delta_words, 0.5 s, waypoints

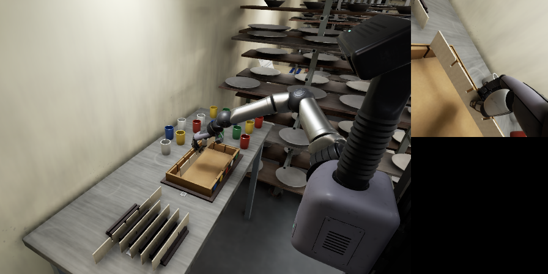R -6 604 909, -3 100 6, -97 -4 25, 0, tips 13 36 103, 18 49 105, 3 46 103, -11 45 101. Base. Camera 696, 2 50 86, 100 -4 0

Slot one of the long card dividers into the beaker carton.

R right 1 down 9 near 1 tipaway 1 ccw 1 tipleft 1t500507497i500497499m500497499r501501500 B500500500
